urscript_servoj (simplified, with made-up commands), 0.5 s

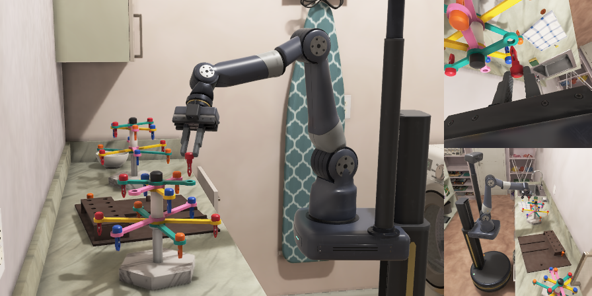R joints -24 20 79 37 60 -67, 483 312 330, 14 63 -76, -97 23 1, 21. Torso joints 594. Base. Camera 400 1821 633, 0 -98 -19, -100 0 0
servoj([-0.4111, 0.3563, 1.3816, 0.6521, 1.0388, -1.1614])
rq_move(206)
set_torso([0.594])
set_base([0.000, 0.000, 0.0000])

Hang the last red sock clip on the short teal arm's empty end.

servoj([-0.4039, 0.3808, 1.4010, 0.6714, 1.0346, -1.2357])
rq_move(255)
set_base([0.000, 0.000, -0.0001])
